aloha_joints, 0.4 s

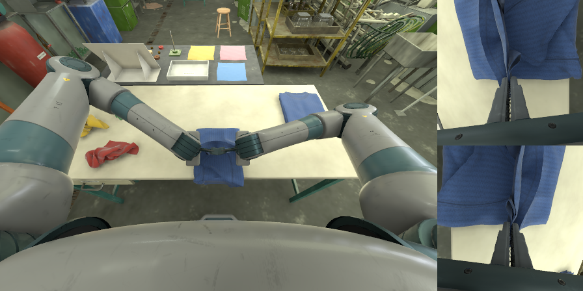R joints 68 29 -102 134 33 -97 17, 473 -93 954, 47 0 -88, 88 0 47, 3. L joints 86 23 -123 135 37 -84 35, 472 96 955, 47 0 -88, -88 0 -47, 3. Torso joints 849. Base. Head 0 58. Camera 119 -1 1560, 53 0 -85, 0 -100 0
[1.501, 0.400, -2.150, 2.356, 0.642, -1.467, 0.604, 0.03, 1.183, 0.508, -1.780, 2.346, 0.583, -1.687, 0.298, 0.03, 0.849, 0.000, 0.000, 0.000, -0.002, 1.011]

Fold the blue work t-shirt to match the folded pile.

[1.502, 0.402, -2.151, 2.351, 0.643, -1.460, 0.600, 0.02, 1.184, 0.509, -1.779, 2.340, 0.586, -1.682, 0.294, 0.02, 0.849, -0.024, -0.001, 0.000, -0.002, 1.011]
